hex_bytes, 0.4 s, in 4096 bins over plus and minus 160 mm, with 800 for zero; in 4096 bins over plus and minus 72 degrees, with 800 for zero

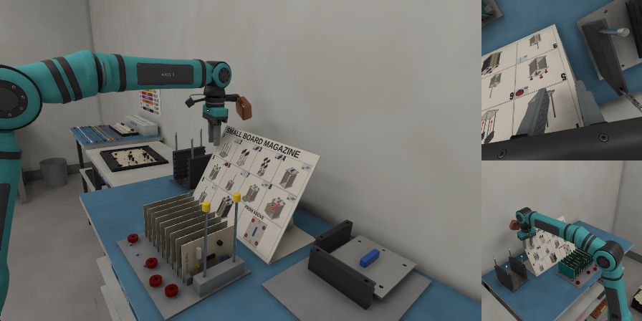R -84 244 934, -1 100 1, -47 -1 88, 36. Base. Camera 463, 1 32 95, 100 -4 0

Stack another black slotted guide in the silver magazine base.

7792A080480A8059B6AD5800800800
